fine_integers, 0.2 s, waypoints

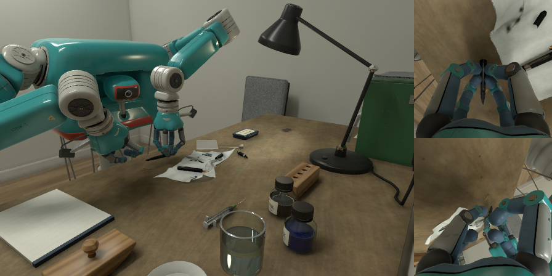R 377 -181 71, -29 51 -81, -40 70 59, 6, tips 0 0 123, 19 0 91, 0 19 91, -19 0 91. L 360 -19 35, -5 1 -100, 82 57 -4, 9, tips 0 11 121, 11 0 122, 0 -11 122, -12 0 122. Camera 930 -500 315, -63 72 -31, 75 66 -1
37731,-18070,7061,7291,-27487,-8945,584,0,-20,12303,1892,0,9137,0,1903,9139,-1945,0,9071,35957,-1902,3490,-14284,-27389,236,914,0,1112,12116,1136,0,12206,0,-1142,12212,-1239,0,12193

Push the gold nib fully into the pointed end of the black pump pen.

37663,-17154,6478,8120,-27068,-8818,580,0,-24,12302,1887,0,9124,0,1901,9137,-1898,0,9131,34548,-440,3302,-14285,-27388,231,38,0,138,11549,-470,0,11202,0,550,11155,437,0,11156
